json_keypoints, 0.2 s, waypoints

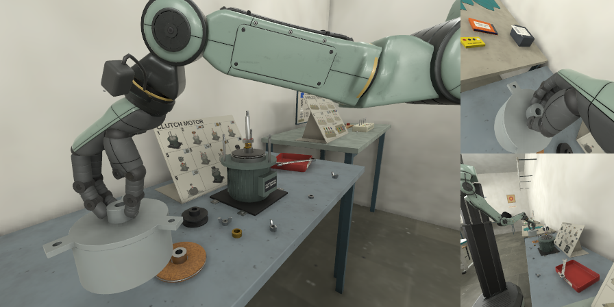R -233 656 186, 1 -1 -100, -14 99 -1, 27, tips 20 33 148, 31 77 149, 7 81 150, -14 52 67. Base. Camera -434 366 337, 88 42 -24, 42 -91 -4
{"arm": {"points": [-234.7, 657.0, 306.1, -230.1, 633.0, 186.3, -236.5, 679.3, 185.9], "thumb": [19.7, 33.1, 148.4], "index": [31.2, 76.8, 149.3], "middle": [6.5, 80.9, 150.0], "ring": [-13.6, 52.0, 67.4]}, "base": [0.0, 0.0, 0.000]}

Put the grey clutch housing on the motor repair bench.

{"arm": {"points": [-289.9, 660.8, 248.3, -286.0, 645.3, 128.3, -292.6, 677.1, 128.3], "thumb": [22.0, 69.0, 134.5], "index": [28.8, 61.8, 144.3], "middle": [6.6, 60.9, 141.0], "ring": [-13.6, 52.1, 67.5]}, "base": [0.2, 0.0, -0.001]}
